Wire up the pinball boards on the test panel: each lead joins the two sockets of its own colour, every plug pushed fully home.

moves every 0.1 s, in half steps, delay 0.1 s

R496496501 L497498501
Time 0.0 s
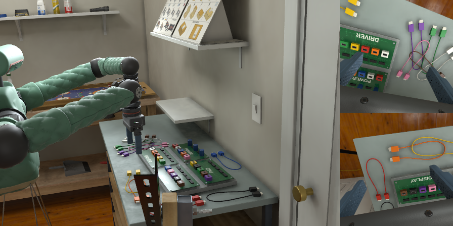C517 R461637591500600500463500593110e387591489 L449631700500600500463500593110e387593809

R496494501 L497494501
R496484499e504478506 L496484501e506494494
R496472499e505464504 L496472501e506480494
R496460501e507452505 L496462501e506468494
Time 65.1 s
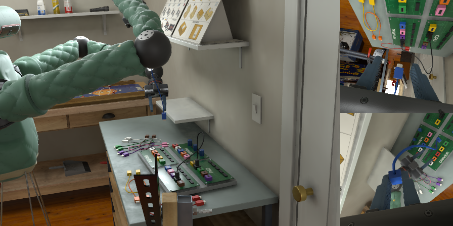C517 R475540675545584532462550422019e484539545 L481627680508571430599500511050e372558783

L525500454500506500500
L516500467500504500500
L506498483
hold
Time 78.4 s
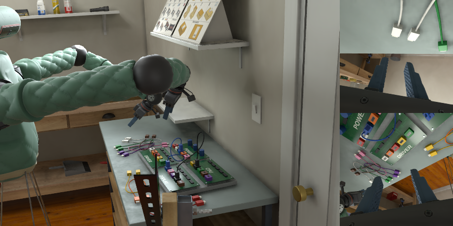C517 R492627663466588534463521410049e485556521 L433672765432572515479500402029e362572789

R512490515501508520500 L483548513501504504500
R504496506500504513500 L490530503
L496510499
L497500497
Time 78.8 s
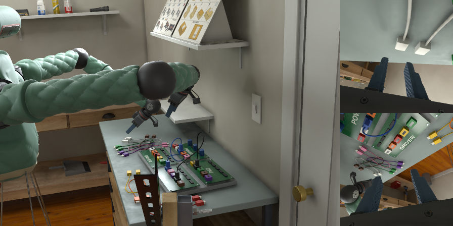C517 R494626666458583536457517411049e486559523 L430680767431571516477500403029e363575789

R497496497
hold
hold
hold
R501498496 L501496496
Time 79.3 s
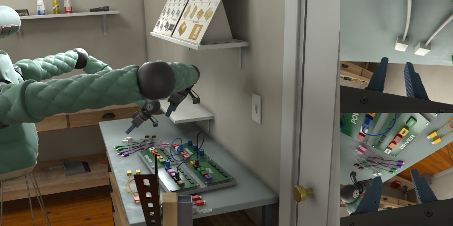C517 R494626666459584536457517411049e486559523 L430680767431571516477500403029e363575789

R500498494
L499496496
hold
hold
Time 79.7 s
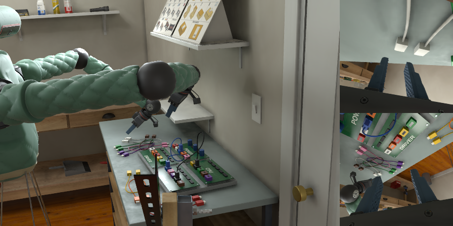C517 R495626665459584536457517411049e486559523 L431680767431571516477500403029e363575789

L499498497
L497506497
R499498497 L495514496501500503497
L493526495
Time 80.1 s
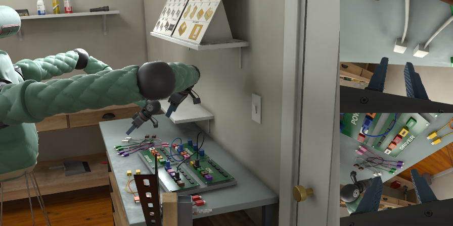C517 R494626665459584536457517411049e486559523 L430682767431571516477500403029e364575789

L495534496501502503500
L495530496
L497520497
L499510497
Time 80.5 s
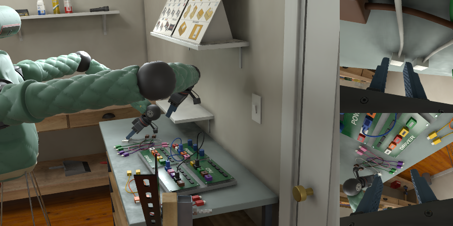C517 R495627665459584536457517411049e486559523 L430689766430569517477500403026e367579788

L499504497
hold
hold
L499496497500500500474
hold
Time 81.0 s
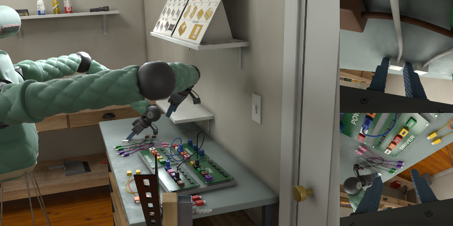C517 R494626665459584536457517411049e486559523 L430690766430569517476500403026e367580787

hold
hold
L498494499
L498486499
L497474497501500496500
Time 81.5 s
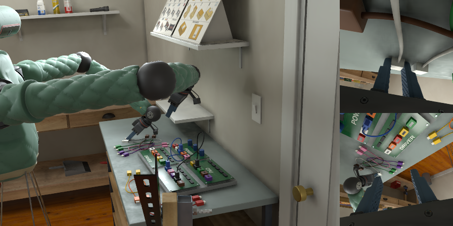C517 R495626665459584536457517411049e486559523 L430690766430569517476500403019e367580787

L495452492501500492500
L491428490500500487500
L489410490501498485500
L489398490501498485500e462462510
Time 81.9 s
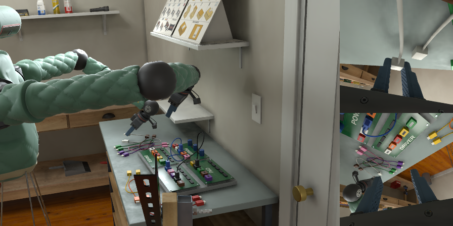C517 R495627665459584536457517411049e486559523 L429681766434573517476502403019e360575790

L491392490502500484500e456460510
L491392488502500484500e454466509
L490392488502498482500e455472507
L488394487502498482500e453472506
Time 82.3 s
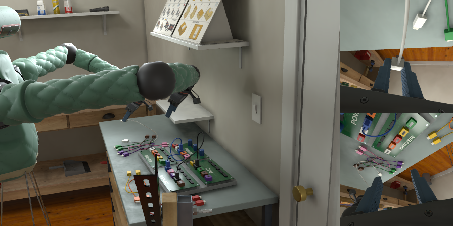C517 R494626665459584536457517411049e486559523 L427658764444581518477506403019e346567793

L488392487503500480500e454474505
L491392484503500480500e461478503
L492394482500498481500e468480501
L494394481500498481500e470478500
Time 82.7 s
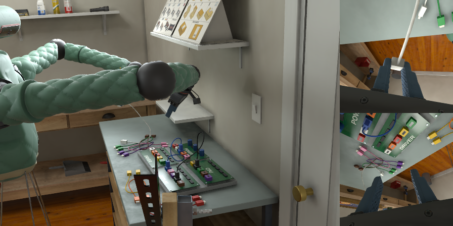C517 R494626665459584536457517411049e486559523 L425633761459589519479511403019e329560795

L499392478501500479500e477478498
L502392475501500479500e484474496
L506394472501498479500
L507396469501498479500
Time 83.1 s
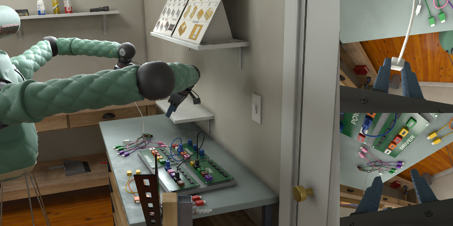C517 R494626665459584536457517411049e486559523 L425613757472594519481514403019e323556795

L508410471502500482500
L509426476501500485500
L507446479500500489500
L505464485500500494500e512480496
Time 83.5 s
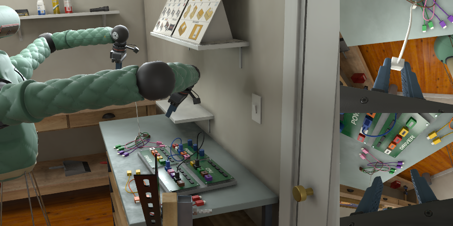C517 R494626665459584536457517411049e486559523 L427593752485597520484518403019e321552794

L501480492501500496500e512484496
Le513496498
hold
hold
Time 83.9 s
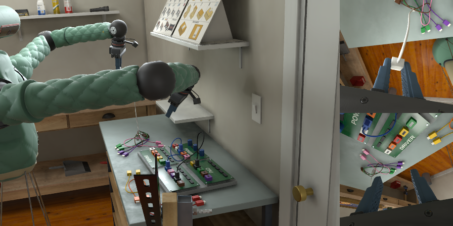C517 R494626665459584536457517411049e486559523 L427589750489597520485519403019e320550794

hold
hold
hold
R498496495 L498496495
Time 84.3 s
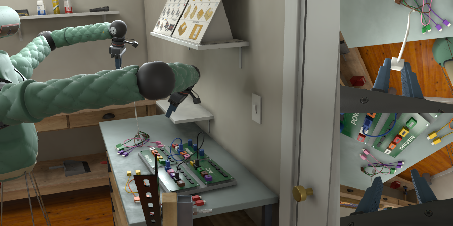C517 R494626665459584536457517411049e486559523 L427589750488597520485519403019e321550794

hold
hold
hold
L496498505
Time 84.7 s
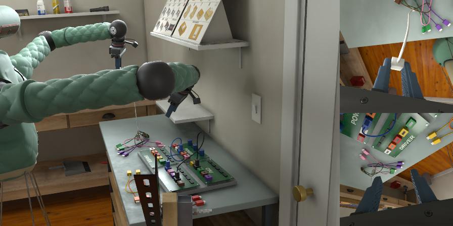C517 R494626665459584536457517411049e486559523 L427589750489597520485519403019e321550794

L492500516
L488504534
L486508546
L485510554
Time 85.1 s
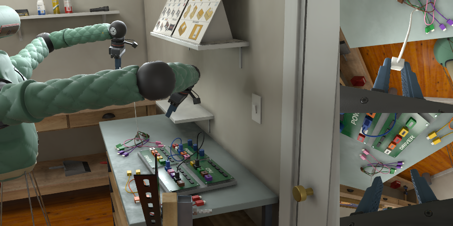C517 R494626665459584536457517411049e486559523 L425591757488597520485518403019e316554795

L483510558
L483510558
L483510558e480514501
L484508556e483510500
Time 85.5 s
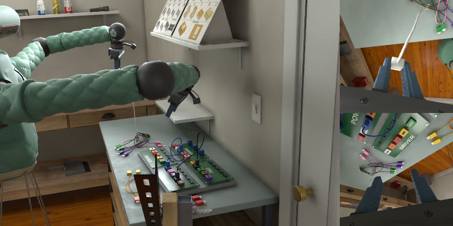C517 R494626665459584536457517411049e486559523 L422594771488597520485518403019e308559796

L485506554
R499496497 L487502555
L487500555
L489500554
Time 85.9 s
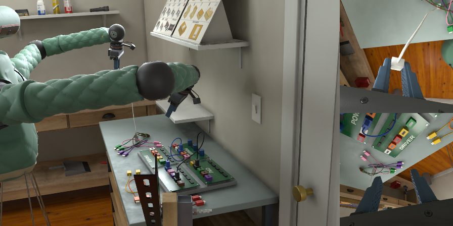C517 R494626665459584536457517411049e486559523 L420595784488597520485518403019e303563796

L490498552
L489498554
L490498552
L491498550
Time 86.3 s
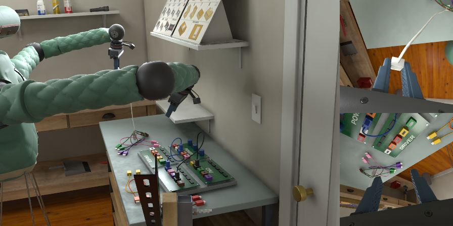C517 R494626665459584536457517411049e486559523 L418596796488597520485518403019e299566796

L490498545e506496500
L492498533e506492500
L495494519
hold
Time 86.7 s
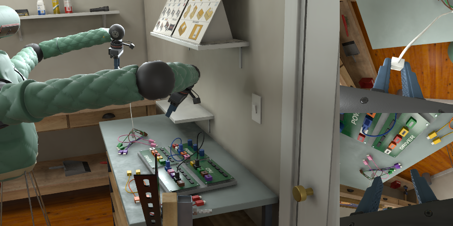C517 R494626665459584536457517411049e486559523 L417596804489597520485518403019e298566796

hold
hold
L497496497
hold
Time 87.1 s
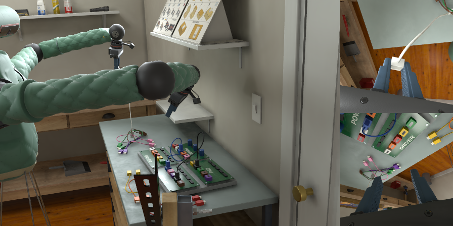C517 R494626665459584536457517411049e486559523 L416596805488597520485519403019e298566796

hold
hold
hold
hold
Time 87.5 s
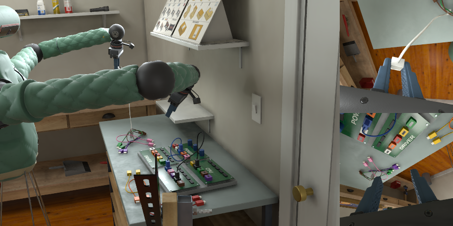C517 R494626665459584536457517411049e486559523 L416596805489597520485519403019e297566796

hold
hold
hold
hold
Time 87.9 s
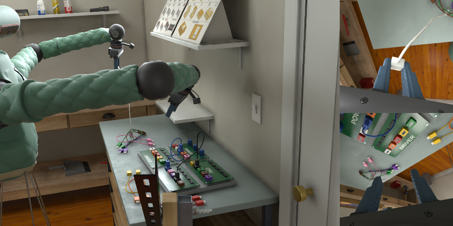C517 R494626665459584536457517411049e486559523 L416596805488597520485519403019e297566796

hold
hold
hold
hold
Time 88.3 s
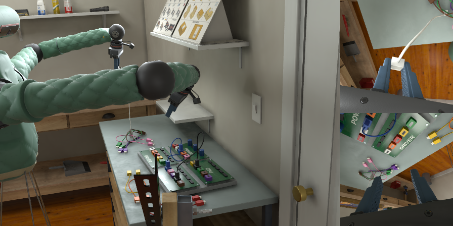C517 R494626665459584536457517411049e486559523 L416596805489597520485519403019e297566796

hold
hold
hold
hold
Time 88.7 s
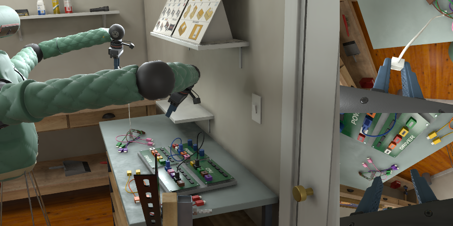C517 R494626665459584536457517411049e486559523 L416596805489597520485519403019e297566796

hold
hold
hold
hold
